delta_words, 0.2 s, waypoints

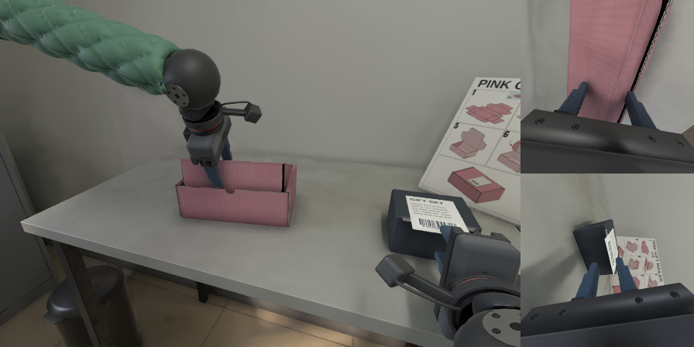R 252 246 306, 35 18 92, 7 -98 17, 30. L -87 210 532, 9 88 46, -18 47 -86, 65. Base. Camera 321, -1 39 92, 100 3 0

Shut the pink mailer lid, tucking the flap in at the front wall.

R left 1 up 2 near 1 tipaway 0 L left 2 down 2 near 6 tipnear 12 tipleft 2 open 3 B500500500
